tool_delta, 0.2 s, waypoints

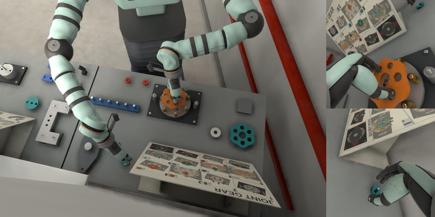R -178 878 147, 1 100 1, 63 1 -78, 37, tips 12 14 104, 20 64 106, 5 64 105. L 20 853 377, 0 100 1, -31 -1 95, 28, tips 12 -9 104, 12 -62 105, 5 -38 53. Base. Camera 924, -3 93 36, 100 3 0

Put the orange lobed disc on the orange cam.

R477515516500499522499t499499500i500500500m500500500 L500500499500500500485t502481497i502519495m500500500 B499500500
